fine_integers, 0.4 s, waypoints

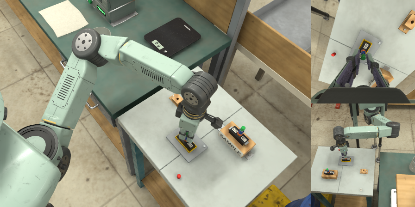R 560 -284 82, 0 0 -100, 98 20 0, 19. Base. Camera 181 -420 884, 43 30 -85, 59 -81 1
55958,-28419,8206,-19924,-24279,-4,1875,0,0,0

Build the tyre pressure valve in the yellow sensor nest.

55921,-28315,8230,-7010,-30650,-13,1877,3,2,0
